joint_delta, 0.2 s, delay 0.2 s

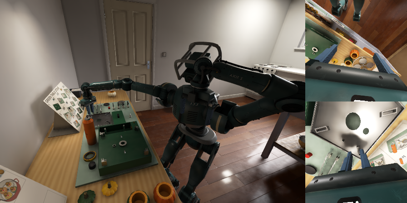R joints 108 57 -122 37 -71 89 -137, 491 -618 74, -1 0 -100, 92 40 -1, 24. L joints 155 42 -110 107 142 -102 62, 309 171 327, 0 0 -100, 0 100 0, 110. Torso joints 314. Base. Camera 777 419 618, -62 -67 -42, -74 67 2

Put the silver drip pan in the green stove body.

R467490507470511477494500
